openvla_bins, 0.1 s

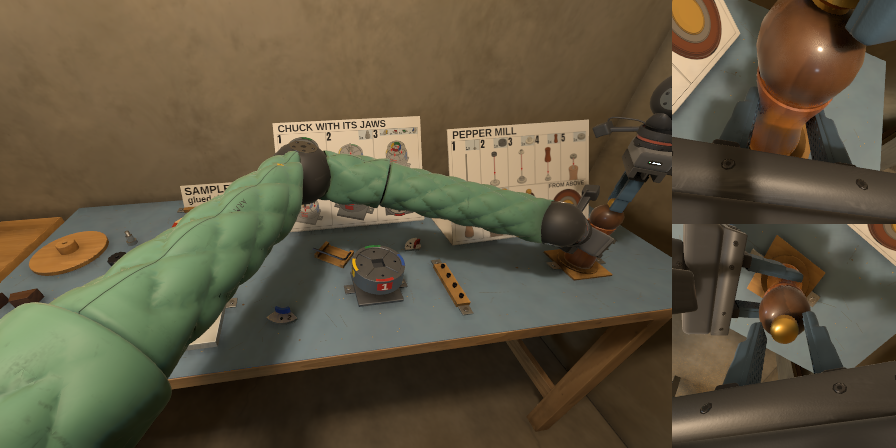R 594 -48 607, 0 81 59, 57 -48 67, 36. L 595 35 669, 82 17 55, 39 54 -75, 43. Base. Head 12 36. Camera 1356, -1 -81 -59

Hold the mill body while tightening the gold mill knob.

128 128 128 128 94 103 83 128 128 128 128 128 128 76 128 128 128 128 128
